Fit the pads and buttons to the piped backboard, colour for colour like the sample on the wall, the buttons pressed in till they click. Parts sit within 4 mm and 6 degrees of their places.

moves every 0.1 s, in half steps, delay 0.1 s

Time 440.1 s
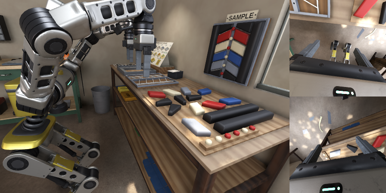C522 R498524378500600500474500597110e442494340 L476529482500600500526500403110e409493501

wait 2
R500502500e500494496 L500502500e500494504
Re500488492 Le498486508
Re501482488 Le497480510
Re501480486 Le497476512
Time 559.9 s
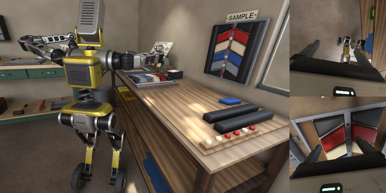C522 R540564580501600493553493415110e527524515 L354550544500600500599500486110e295509504

R551490445496466508500
R551496445496466508500
R553500445496466508500
R553500445496464506500
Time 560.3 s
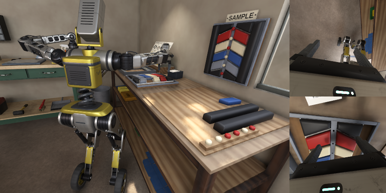C522 R550563569498599490571494430110e534524506 L354550544500600500599500486110e295509504

R553502445496464506500
R553500445494466506500
R553500445494466506500
R553500447494466504500
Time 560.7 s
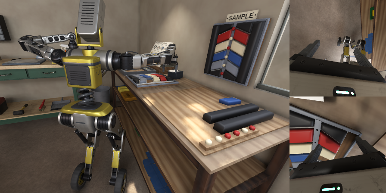C522 R562564557497599485587495451110e539524499 L354550544500600500599500486110e295509504

R553502445494466504500
R553500445494466504500
R549500451494468504500
R541500458494472502500
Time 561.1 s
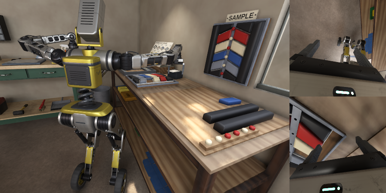C522 R574564545499598480597497477110e541524494 L354550544500600500599500486110e295509504

R530500470496480502500
R519500481498488502500
R509500490498494500500
hold
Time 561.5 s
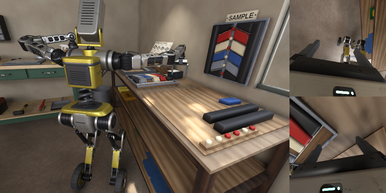C522 R577564541500598478599497485110e542523492 L354550544500600500599500486110e295509504

R500500500
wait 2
B500500507
B500500520
R498500502 B500500536
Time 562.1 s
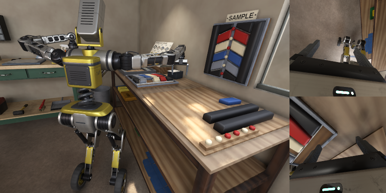C522 R576564543500598478599497487110e541523495 L353550543500600500599500487110e294509501

R498500504 L498500500 B500500549
B500500559
L498500498 B500500566
R498498502 B500500571
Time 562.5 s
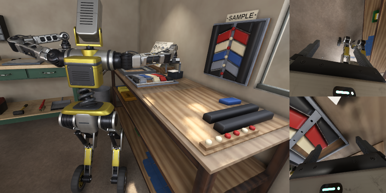C522 R561564567503598478600497502110e533523516 L340550532500600500600500503110e289509480

B500500573
B500500572
B500500567
B500500559
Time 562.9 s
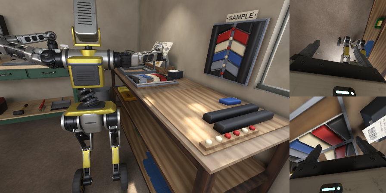C522 R530564599509597479596497526110e518523540 L325550512500600500596500527110e287510452

B500500549
R502502498 B500500537
L500500502 B500500523
R504500498 L502500502 B499500509
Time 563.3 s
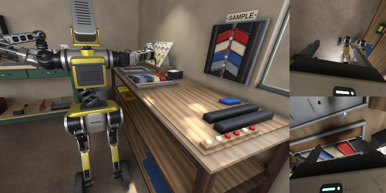C522 R514564611511597481593497537110e508523551 L319550501500600500593500537110e289509437

L502500502 B491500500
B477500498
R502498496 B462500500
B450500501
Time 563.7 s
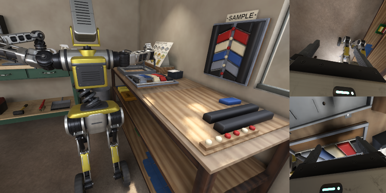C522 R517564603511597481593497537110e512523543 L323550493500600500593500538110e292509429

B444500500
B442500500
B445500500
B452500500
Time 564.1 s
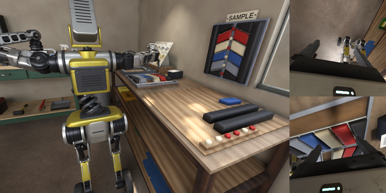C522 R527564580511598481593497537110e521523520 L332550470500600500592500538110e302509406

B464500500
B478500500
B492500499
B500500491
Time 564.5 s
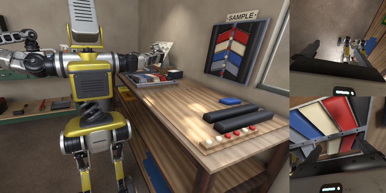C522 R531564570511598481593497537110e525523510 L336550459500600500593500538110e306509396

B502500478
B501500464
R504500498 L502498500 B500500452
R504500498 L502500502 B499500442
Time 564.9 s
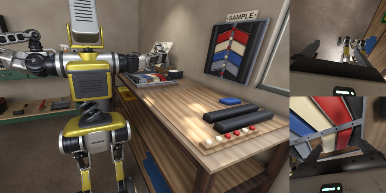C522 R542564563510598480595497530110e534523501 L340550468500600500595500531110e304509409

B499500434
R502500498 B500500429
R500500498500502500500 B500500426
L500500502 B500500425
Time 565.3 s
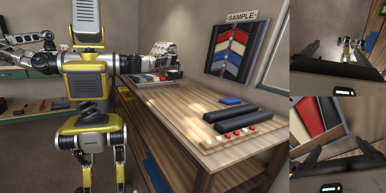C522 R570564537505598479599497510110e549523477 L352550486500600500599500511110e305509436

B500500428
B500500433
R500500502 B500500440
B500500450
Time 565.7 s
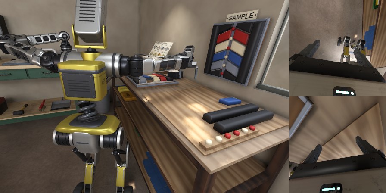C522 R593564502500598478599497486110e559523452 L370550503500600500599500487110e312509462

R500500502 L498500498 B500500462
R498500502 B500500475
R498500502500498500500 B500500488
R498500504 L498500500
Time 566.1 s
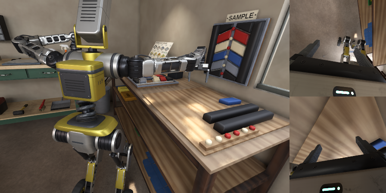C522 R600564489498598478597497478110e561523442 L377550508500600500598500479110e316509472

hold
hold
hold
R507502482498492500500
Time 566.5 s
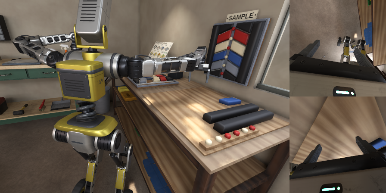C522 R599564489498598478598497478110e561523443 L376550508500600500598500479110e315509472

R512504463496484502500
R522506441494476502500
R530508432494468502500
R539510426492464502500
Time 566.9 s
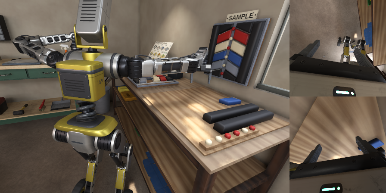C522 R604565478502597474600497496110e563525433 L376550508500600500598500479110e315509472

R545510427492464502500
R548510429492464502500
R552510431492464500500
R558510437490462499500
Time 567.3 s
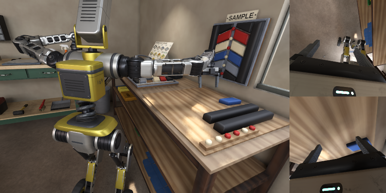C522 R613567464508595470598498520110e564526424 L376550508500600500598500479110e315509472

R564508442490462497500
R567508446492462498500
R569508448492464498500
R567508458492466498500
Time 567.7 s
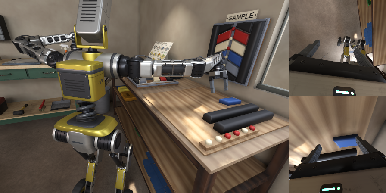C522 R629569450519593468587500549110e565526421 L376550508500600500598500479110e315509472

R560508468494472496500
R541512480496480496500
R523518489498490498500
R508514498500496500500
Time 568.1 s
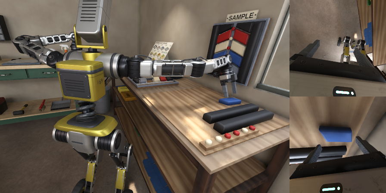C522 R638572445525591468578500562110e565526422 L376550508500600500598500479110e315509472

R502506502
hold
R500500500
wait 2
R500514498
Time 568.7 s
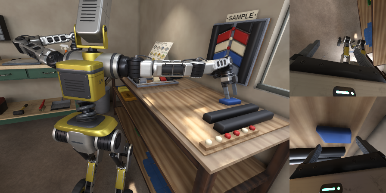C522 R638573445525591468578500563110e565527422 L376550508500600500598500479110e315509472

R500528496
R500532498
R500528500
R500520500
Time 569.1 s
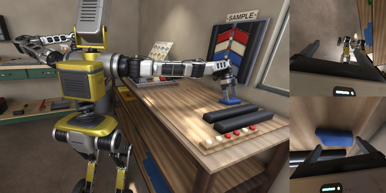C522 R638578445525591468578500563110e565528422 L376550508500600500598500479110e315509472

R500512500
hold
hold
hold
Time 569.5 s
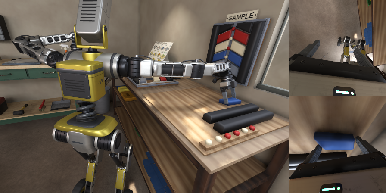C522 R638580445525591468578500563110e565529422 L376550508500600500598500479110e315509472

R500500500500500500460
R500500500500500500460
R500500500500500500460
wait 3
R500500500500500500460
R500500500500500500490
R500488500500500500490
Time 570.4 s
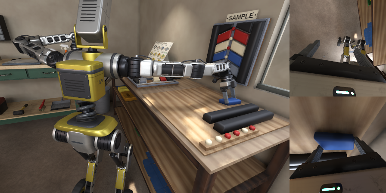C522 R638580445525591468578500563099e565529422 L376550508500600500598500479110e315509472

R500466500500500500490
R486448503500504500500
R459440508500512500500
R433450514498522500500
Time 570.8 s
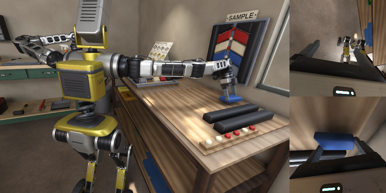C522 R634571446524592468580500559099e565527419 L376550508500600500598500479110e315509472

R409472521498528502500
R394490528498534502500
R390498531500536502500
R408500529500530504500
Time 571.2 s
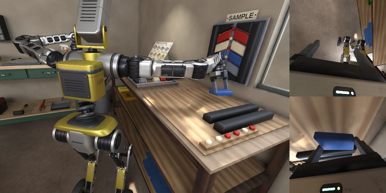C522 R616567450518591463591500542099e564527413 L376550508500600500598500479110e315509472

R441500518500520504500
R465502514500512502500e500496504
R471502512500510502500e500496504
R471502512500510502500
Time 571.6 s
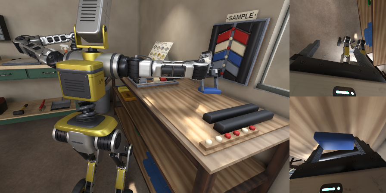C522 R604566454511591461596501530099e564526413 L376550508500600500598500479110e315509472

R473502510500510500500
R475498511500508500500
R473498508500508502500e498490504
R457500519500516502500e500472506 Le500500498
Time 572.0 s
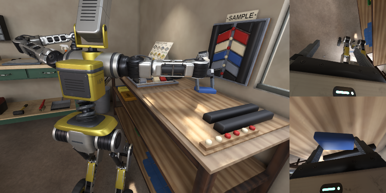C522 R599567457508591460597501523099e564524413 L376550508500600500598500479110e315509472

R426500536500528502500e497464516
R399498550500538500500e498468526
R395496554498540502500e498476534
R400500556500538504500
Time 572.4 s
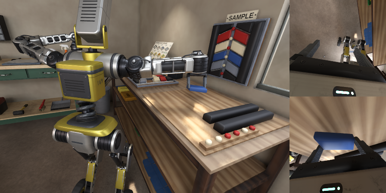C522 R579566466498591459600502499099e564518418 L376550508500600500598500479110e315509472

R404502562502538504500
R406500566502538502500
R410500571500538502500
R411500575500538502500e484470563
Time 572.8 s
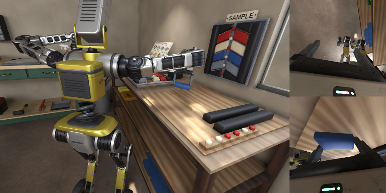C522 R559566480486591462596503471099e562513429 L376550508500600500598500479110e315509472

R415500579502538502500
R419500583502538502500
R421502585502538502500
R424502590502536502500
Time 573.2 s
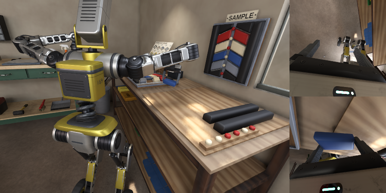C522 R544566495476591467586504448099e558508444 L376550508500600500598500479110e315509472

R428500592504536502500
R430500594504536502500
R434502596502536502500e456494569
R438502598502536502500
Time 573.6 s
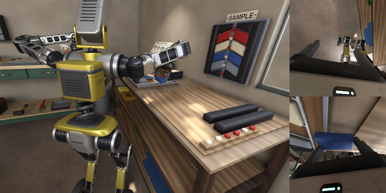C522 R527566517466591476566505425099e550506459 L376550508500600500598500479110e315509472

R442502601504536502500
R446504597504534502500
R455506589502530500500
R466512572502522500500
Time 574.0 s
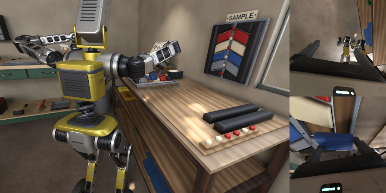C522 R517566536461591486548506412099e538509473 L376550508500600500598500479110e315509472

R479522547502514500500
R491522523502508500500
R498514508
R500506502
